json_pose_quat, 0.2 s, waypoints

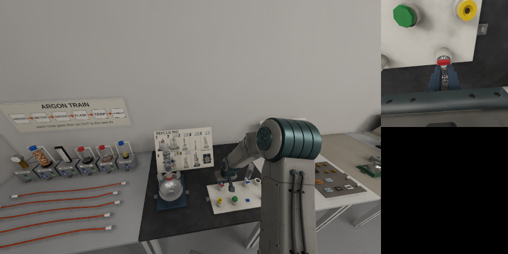R 520 121 71, 23 10 -97, -40 92 0, 11. Base. Camera 10 174 762, 82 23 -53, 27 -96 0
{"arm": {"position": [0.520, 0.121, 0.071], "rotation": [0.123, -0.201, 0.972, 0.027], "gripper": 0.011}, "base": [0.000, 0.000, 0.000]}

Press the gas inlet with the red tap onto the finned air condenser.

{"arm": {"position": [0.521, 0.124, 0.135], "rotation": [0.123, -0.201, 0.971, 0.030], "gripper": 0.000}, "base": [-0.001, 0.000, -0.001]}
